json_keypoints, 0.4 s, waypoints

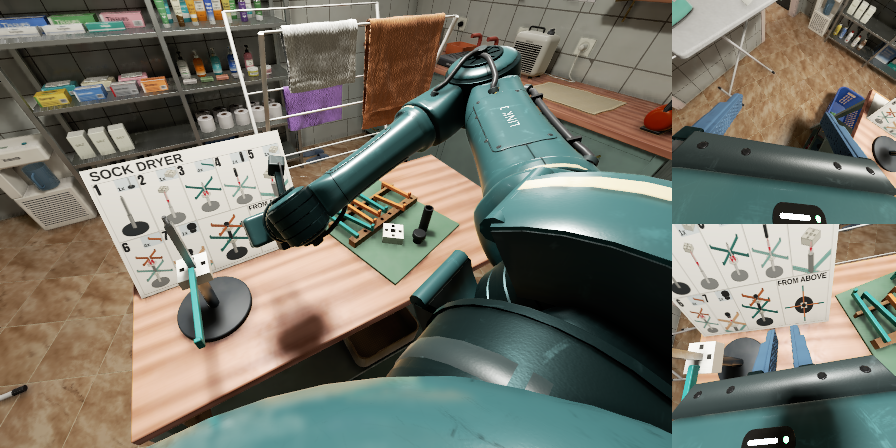R 461 -231 184, 73 -15 -66, -19 -98 0, 19. L 375 444 328, 76 14 -63, 18 -98 0, 110. Base. Head -43 44. Camera 89 -57 554, 53 -50 -69, -69 -73 0
{"right": {"points": [373.0, -213.2, 263.7, 464.9, -211.6, 184.1, 457.5, -249.8, 184.3]}, "left": {"points": [283.8, 427.6, 403.8, 386.4, 380.2, 327.4, 363.6, 508.2, 327.9]}, "base": [0.0, 0.0, 0.000], "head": [-0.759, 0.760]}

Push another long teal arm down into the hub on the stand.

{"right": {"points": [389.5, -362.8, 240.0, 480.8, -354.2, 160.2, 476.3, -392.9, 160.4]}, "left": {"points": [283.6, 427.8, 403.5, 386.3, 380.5, 327.0, 363.4, 508.5, 327.6]}, "base": [0.1, 0.0, 0.000]}
